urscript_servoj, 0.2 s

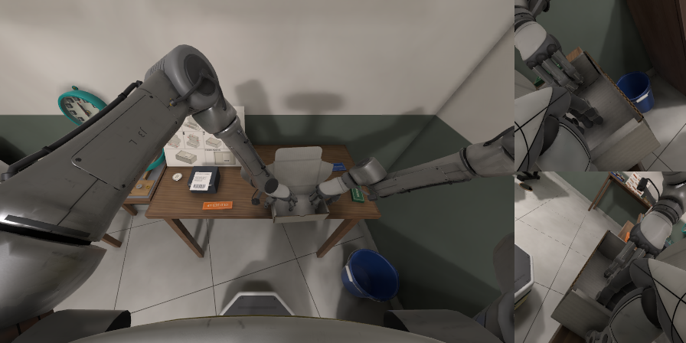R joints 77 66 -130 96 -1 29 48, 506 -271 832, 0 7 -100, -6 100 7, 21, tips 16 33 133, 24 69 134, 7 70 134, -12 70 131. L joints 104 9 -132 99 145 10 -39, 503 -92 820, 1 3 -100, -2 100 3, 92, tips 10 2 134, 25 -104 136, 6 -110 135, -11 -104 132. Torso joints 781. Base. Head 0 49. Camera 132 -2 1477, 66 0 -75, 0 -100 0
servoj([1.3418, 1.1496, -2.2680, 1.6762, -0.0111, 0.5148, 0.8322]) # right
rq_move(205) # right
set_thumb([0.016, 0.033, 0.133]) # right
set_index([0.024, 0.069, 0.134]) # right
set_middle([0.007, 0.070, 0.134]) # right
set_ring([-0.012, 0.070, 0.131]) # right
servoj([1.8215, 0.1609, -2.3105, 1.7332, 2.5321, 0.1741, -0.6732]) # left
rq_move(28) # left
set_thumb([0.010, 0.002, 0.134]) # left
set_index([0.025, -0.104, 0.136]) # left
set_middle([0.006, -0.110, 0.135]) # left
set_ring([-0.011, -0.104, 0.132]) # left
set_torso([0.781])
set_base([0.000, 0.000, 0.0000])
set_head([0.0004, 0.8497])

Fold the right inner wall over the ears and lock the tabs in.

servoj([1.3367, 1.1505, -2.2621, 1.6713, -0.0017, 0.5112, 0.8365]) # right
rq_move(243) # right
set_thumb([0.016, 0.047, 0.129]) # right
set_index([0.024, 0.064, 0.133]) # right
set_middle([0.007, 0.067, 0.134]) # right
set_ring([-0.012, 0.069, 0.131]) # right
servoj([1.8214, 0.1327, -2.3214, 1.7066, 2.5410, 0.1422, -0.6595]) # left
rq_move(15) # left
set_thumb([0.010, 0.001, 0.134]) # left
set_index([0.025, -0.104, 0.135]) # left
set_middle([0.006, -0.119, 0.136]) # left
set_base([0.000, 0.000, 0.0004])
